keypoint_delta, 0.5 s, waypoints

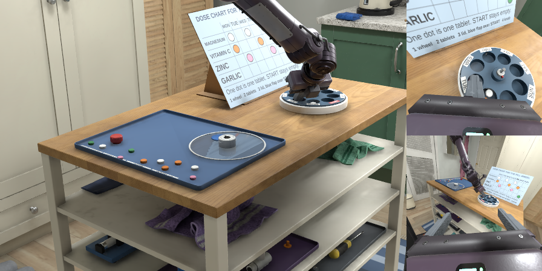R 692 380 1488, -96 23 16, 10 -28 96, 110. L 251 527 1663, -18 71 68, 97 0 26, 0. Base. Camera 564, -1 36 93, 100 4 0

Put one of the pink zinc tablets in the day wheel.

R500500501500500500500501500 L508498502500501500500501500 B500500500
